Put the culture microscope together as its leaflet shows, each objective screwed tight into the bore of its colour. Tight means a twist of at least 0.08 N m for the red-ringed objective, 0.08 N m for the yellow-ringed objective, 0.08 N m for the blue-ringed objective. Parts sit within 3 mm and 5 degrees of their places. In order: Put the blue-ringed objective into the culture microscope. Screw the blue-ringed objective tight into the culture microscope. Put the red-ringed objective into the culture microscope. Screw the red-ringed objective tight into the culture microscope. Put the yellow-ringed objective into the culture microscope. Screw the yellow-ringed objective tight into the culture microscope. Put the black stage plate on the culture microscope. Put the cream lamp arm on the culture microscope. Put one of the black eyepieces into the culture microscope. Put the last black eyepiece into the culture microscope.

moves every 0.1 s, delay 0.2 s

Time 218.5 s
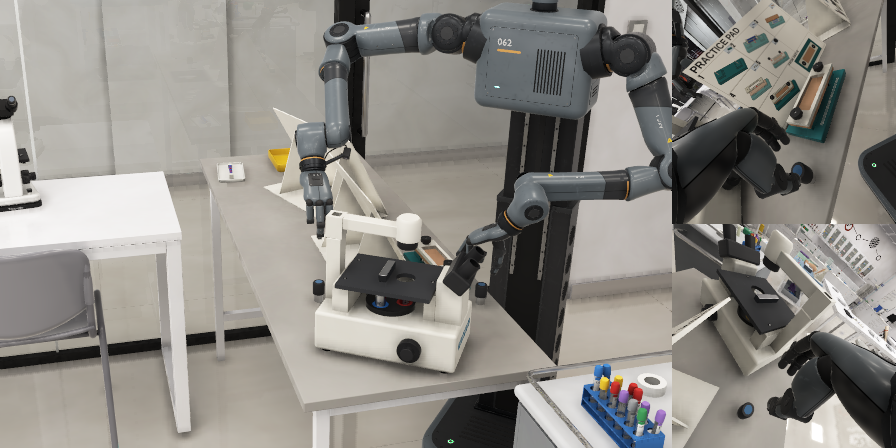C523 R490717751502600500515500401045t517516623i526577625m506577625r487540566e502624849 L590738752500600500593500462045t517484623i526422625m506422624r487460567e696673754

R499545502500493501500e506531485
R499534501
R499521501500498501500
R500509501
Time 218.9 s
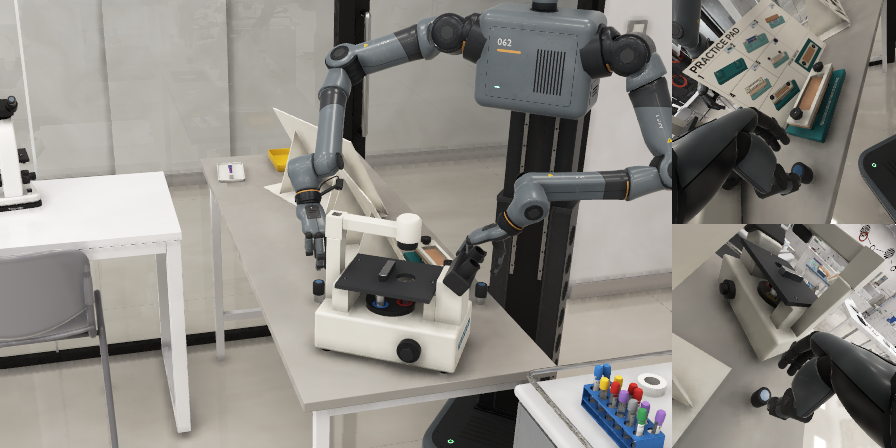C523 R489736752501600500523500403045t517516623i526577625m506577625r487540566e505636843 L590738752500600500593500462045t517484623i526422625m506422624r487460567e696673754

hold
hold
R500500500
L500501500
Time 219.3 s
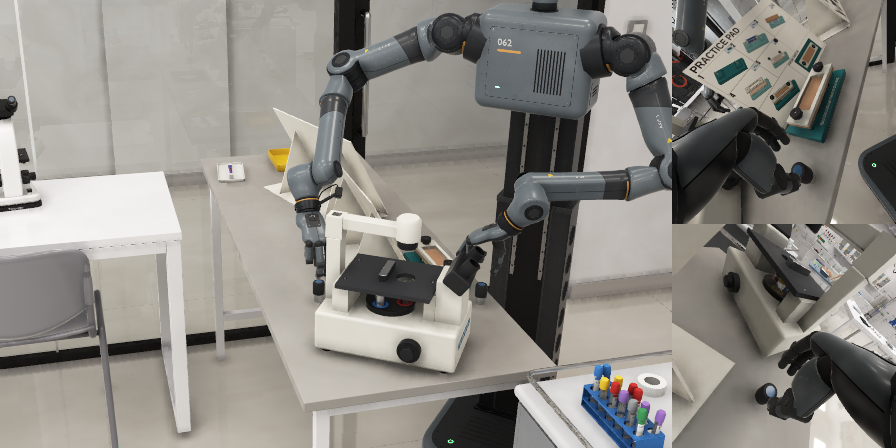C523 R489738752500600500524500403045t517516623i526577625m506577625r487540566e505638842 L590738752500600500593500462045t517484623i526422625m506422624r487460567e696673754

L500505499
L501509498
L502511498
L503512498t500499500
L502513498i500501500m500501500
